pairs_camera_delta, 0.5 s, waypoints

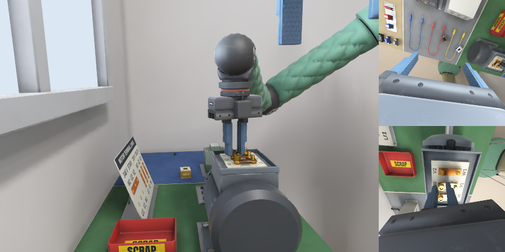R 103 53 630, 2 98 17, 95 -8 30, 20. L 103 -81 210, 3 99 17, -11 -16 98, 110. Base. Camera 389, -3 -99 -16

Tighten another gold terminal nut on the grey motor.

R: position x=+0 y=+1 z=+1 rotation rx=-1.2 ry=-30.2 rz=-5.2 | L: position x=-1 y=+1 z=+0 rotation rx=-0.1 ry=+0.0 rz=+0.0
